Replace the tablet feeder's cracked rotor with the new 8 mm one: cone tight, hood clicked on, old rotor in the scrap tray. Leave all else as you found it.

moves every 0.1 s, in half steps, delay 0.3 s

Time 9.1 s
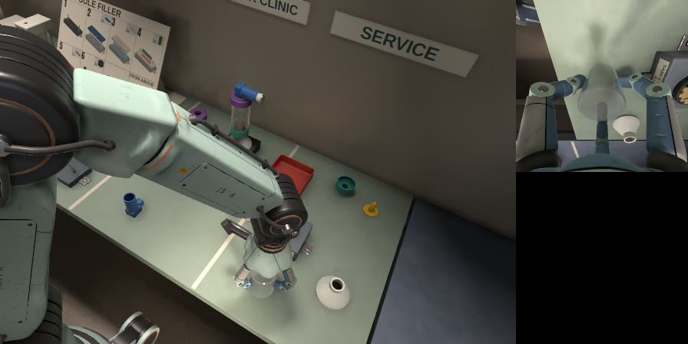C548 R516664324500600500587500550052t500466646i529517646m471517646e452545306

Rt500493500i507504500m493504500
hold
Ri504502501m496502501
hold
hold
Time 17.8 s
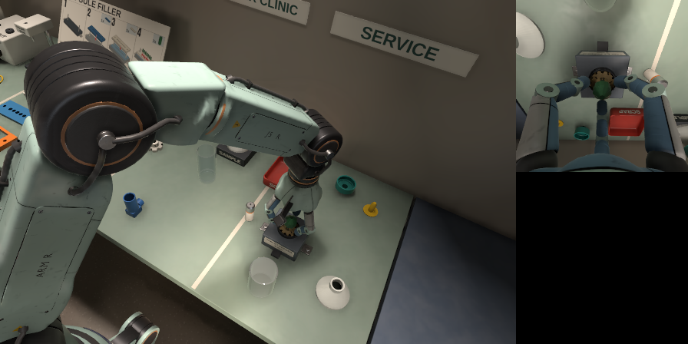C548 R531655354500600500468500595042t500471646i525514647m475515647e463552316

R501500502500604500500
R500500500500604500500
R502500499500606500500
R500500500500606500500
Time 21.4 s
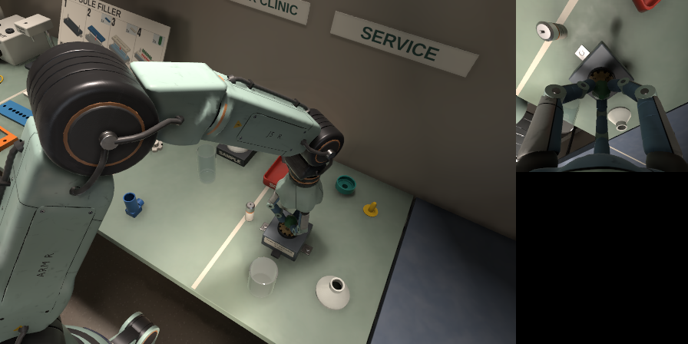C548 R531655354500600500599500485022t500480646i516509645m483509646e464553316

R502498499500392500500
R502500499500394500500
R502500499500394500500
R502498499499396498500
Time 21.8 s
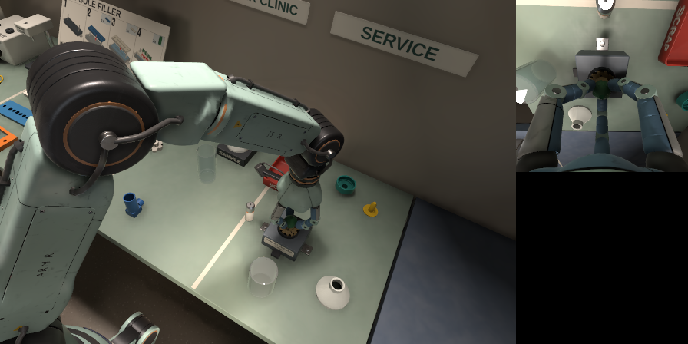C548 R531655354499600500573500568022t500481646i516509646m484510646e464553316

R502500499500394497500
R502500499500394500500
R502498499500394500500
R502500499500392500500
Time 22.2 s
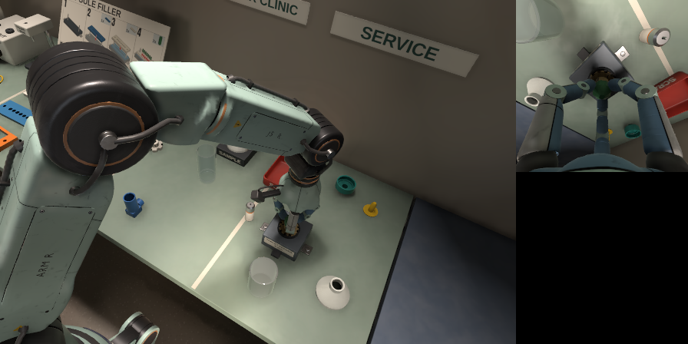C548 R531655354500600500512500599022t500481646i517509646m484510646e464553316

R502500499500394500500i485492492
R502498499500396500500
R502498499500394500500
R501500502500394500500
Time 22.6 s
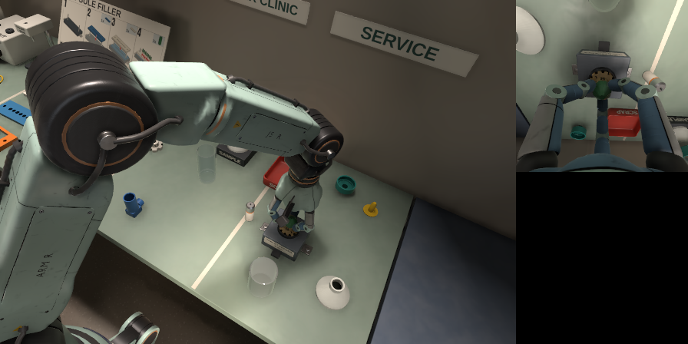C548 R531655354500600500437500578022t500481646i516509646m484510646e464552316

R501500502502396499500
R500498500502402499500t500508496i490493494m512494494
R500500500500438500500t500503499i496497499m504498499
Rt500499500i501501500m499501500
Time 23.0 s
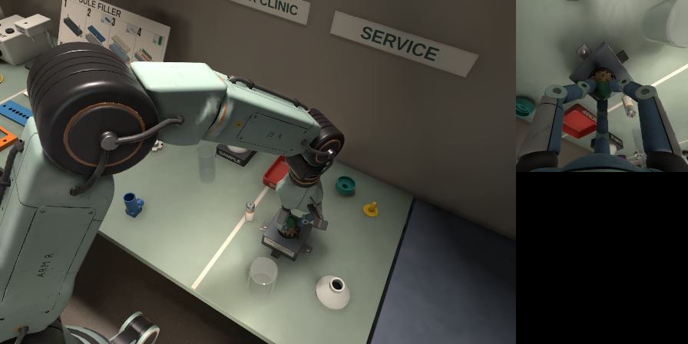C548 R531655354499600500400499509022t500482646i516510646m484510646e464553316

Rt500497500i503502500m497502500
R500500500500500500500t500495500i504502500m496502500
Rt500492500i507503500m494503500
hold
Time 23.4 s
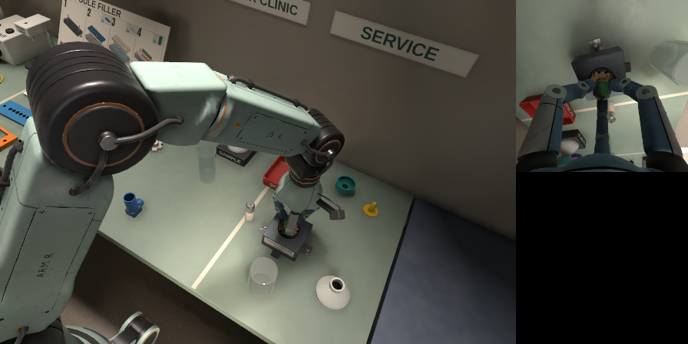C548 R531655354500600500404500472026t500480646i517511646m481511646e464552316

hold
R500500500500544500500
R500500500500590500500
R500500500500602500500
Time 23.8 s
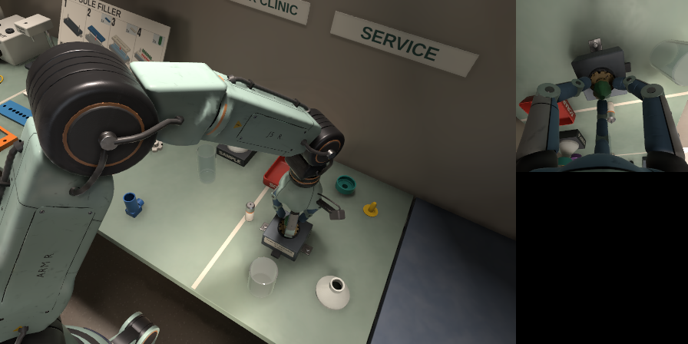C548 R531655354500600500404500471039t500472646i524514646m476514646e464552316

R500500500500604500500
R500500500500606500500
R500500500500604500500t500500501
R500500500500606500500i500500501
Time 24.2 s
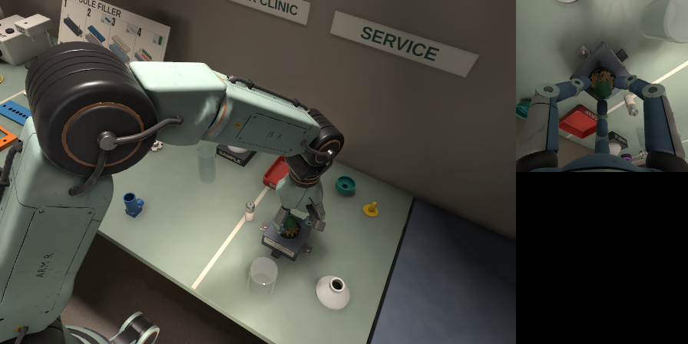C548 R531655354500600500406500533040t500472646i524514646m476514646e464552316

R500500500500606500500
R500500500500606500500
R500500500500602500500
R500500500501604502500
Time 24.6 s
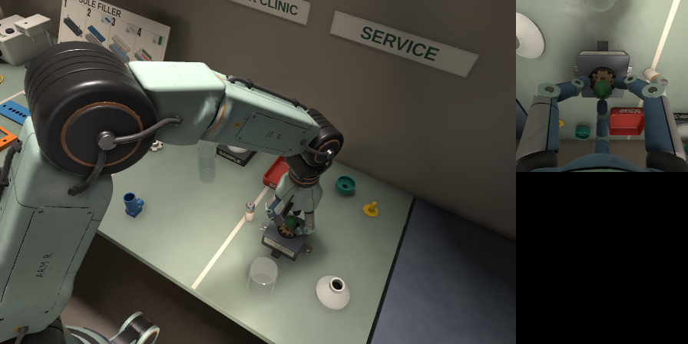C548 R531655354500600500459500591041t500472647i524515647m476514646e463552316

R500500500501606502500
R500500500500606500500
R500500500500606500500
R500498500500604500500
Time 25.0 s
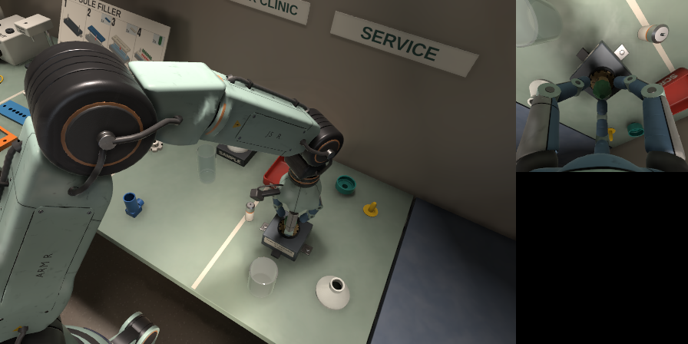C548 R531655354500600500545500589040t500472647i524515647m476514646e464552316

R502500499500606500500
R500500500500604500500
R500500500500604500500
R500498500500608500500
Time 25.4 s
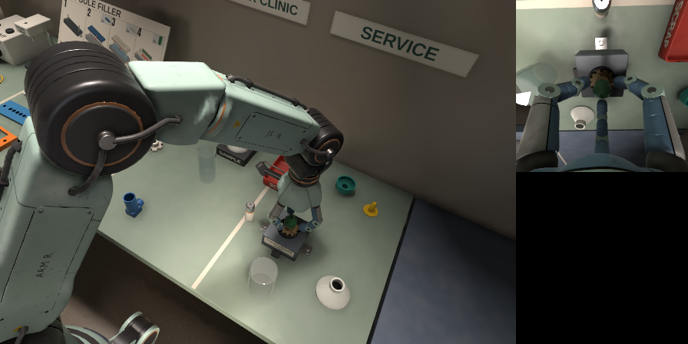C548 R531655354500600500592500539040t500472647i524515647m476514646e463552316

R500500500500604500500
R500500500500604500500
R500500500502606499500
R500500500502604499500
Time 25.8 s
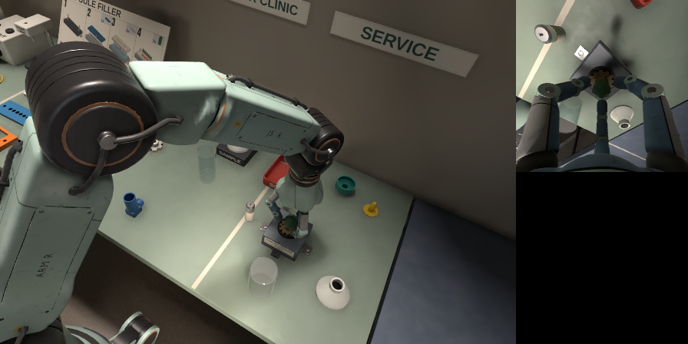C548 R531655354500600499592500461040t500472647i524515647m476514646e464552316

R500500500500604500500
R500500500500606500500
R500500500500606500500t500507500i494496500m505497500
R500500500500606500500t500513500i489493500m510494500
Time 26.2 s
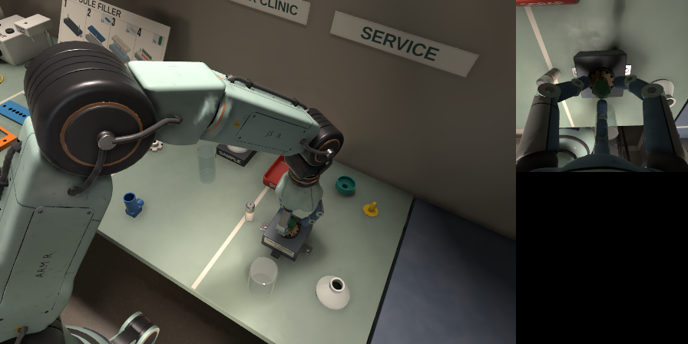C548 R531655354500600500536500407040t500472647i524515647m476514646e463552316

R500500500500598500500m510494500
R500500500500562500500t500503499i496497498m504498499
Rt500505496i493496495m507495495
R500500500t500510494i486493492m512491492
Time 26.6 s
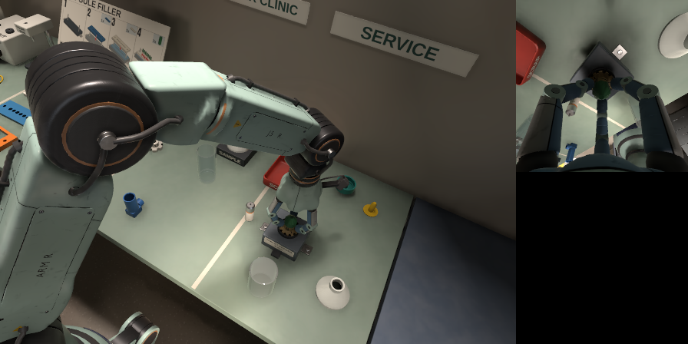C548 R531655354500600500459500409026t500480647i518510647m481511647e464552316

Rt500513493i485493491m514490491
Rt500512494i486493492m513490492
hold
R500496500t500511495
R500494500
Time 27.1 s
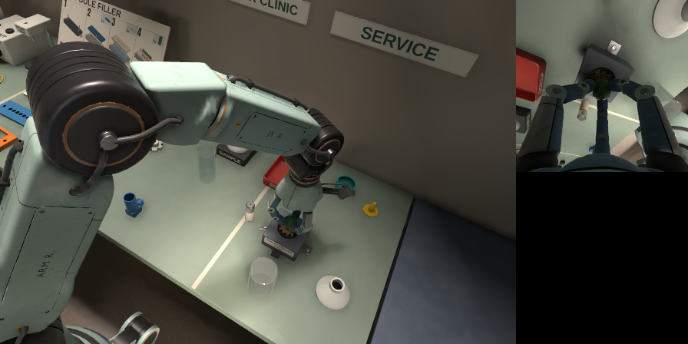C548 R531655354500600500443500418022t500481646i516509646m483510646e464552316

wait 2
R500496500500456500500
R500494500500412500500
R500494500500398500500
R500496500500394500500
R500496500500394500500
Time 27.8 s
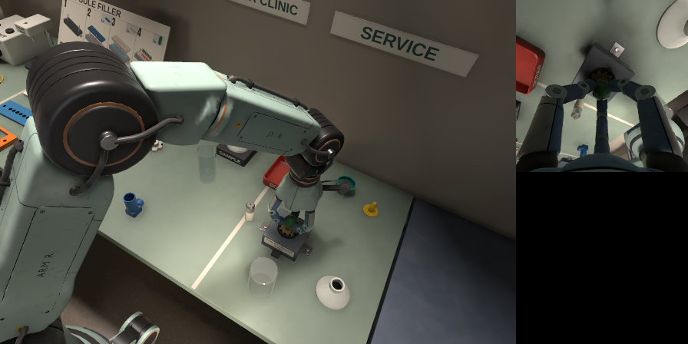C548 R531655354500600499463499407022t500481646i516509646m482510646e464552316

R499494498500396500500
R499494498500394500500
R499496498500394500500
R500496497500394500500
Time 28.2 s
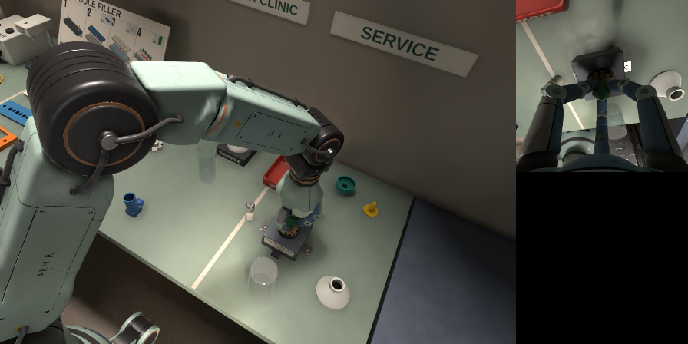C548 R531655354500600499541500409022t500481646i515509645m482510646e464552316

R500496497500396500500
R500496497500396500500
R500494497500394500500
R500494497500396500500
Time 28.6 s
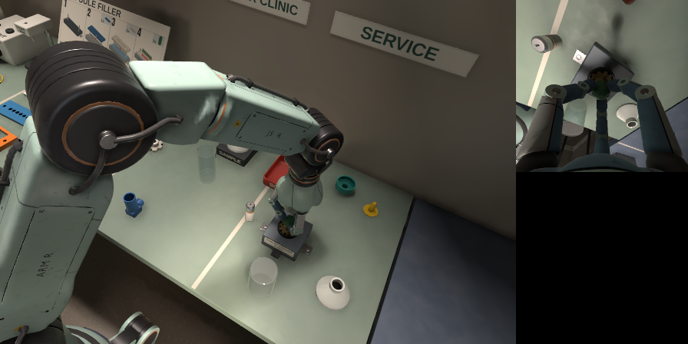C548 R531655354500600500594500466022t500480646i516509646m483510645e463552316

R500496497500396500500
R502496496500396500500
R503496498500394500500
R503494498499396498500
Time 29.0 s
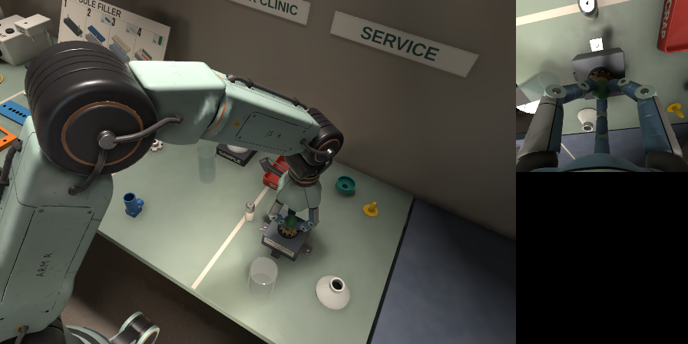C548 R531655354500600500590500543022t500481646i516509646m483510645e463552316

R503494498499396498500
R502496499500394500500
R503496498500396500500
R503496498500394500500
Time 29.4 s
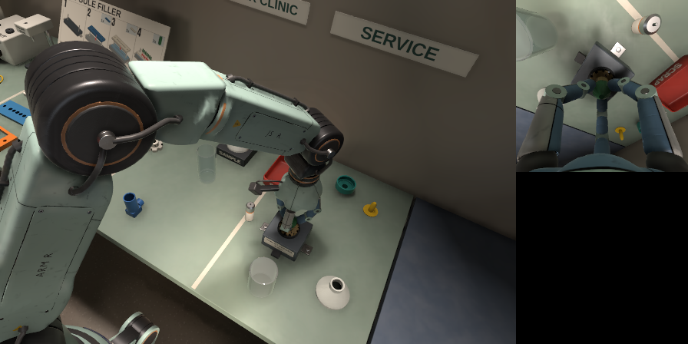C548 R531655354500600500531500595022t500481646i517509646m483510645e463552316

R503496500500394500500i486492493m512490493
R503496500502394499500
R502494499502394499500
R502496499499394498500
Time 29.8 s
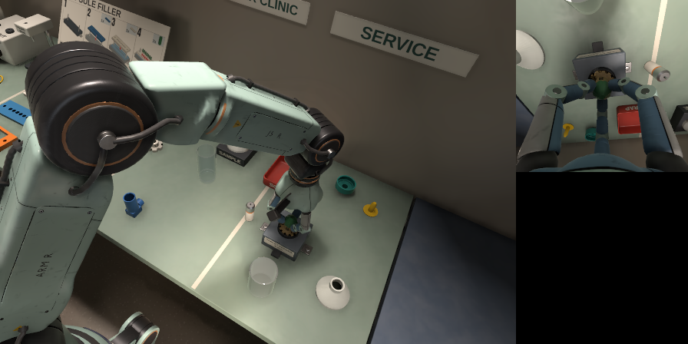C548 R531655354499600500445500584022t500481646i517509646m483510645e464552316

R503496500499396498500
R503496500500396500500
R503496500500402500500t500509496i490494495m510492495
R501496502502440499500t500503499i497498499m504497499
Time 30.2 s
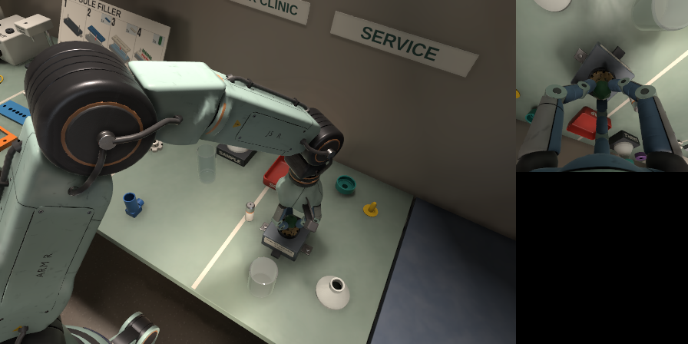C548 R531655354500600499402500519022t500481646i516509646m483510646e463552316

R500496500502478499500t500499500i501500500m499500500
Rt500497500i503501500m498501500
Rt500495499i504502499m496502499
Rt500492500i507504500m494504500
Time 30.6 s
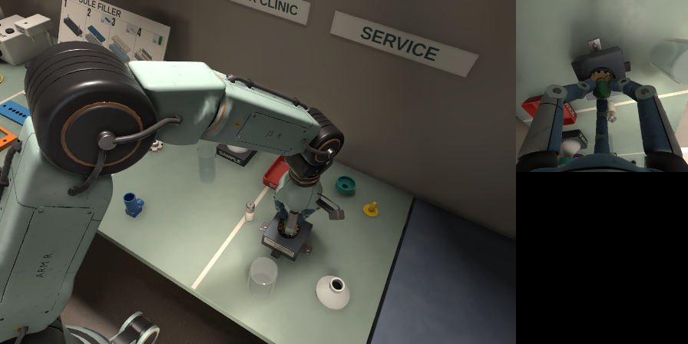C548 R531655354500600500404500472024t500481646i517510646m482510646e463552316

R500500500m495503500
hold
hold
R500502500
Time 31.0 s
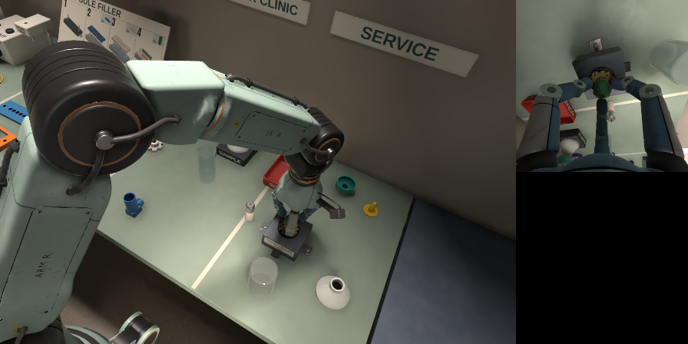C548 R531654354500600500404500472036t500474646i522513646m477513646e463552315

R500504500
hold
hold
hold
R500500500500544500500
